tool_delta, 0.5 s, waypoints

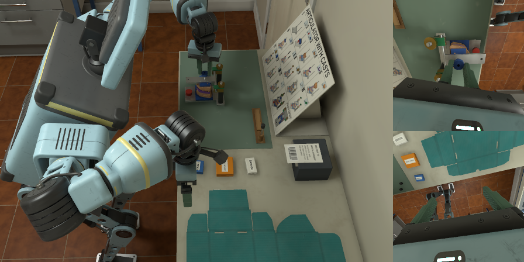R -36 928 582, 0 100 0, 2 0 -100, 110. L 16 1077 1153, 1 100 0, -97 1 22, 24. Base. Camera 1206, -1 78 63, 100 1 0

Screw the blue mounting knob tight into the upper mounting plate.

R500500500 L502499507500500500490 B500500500
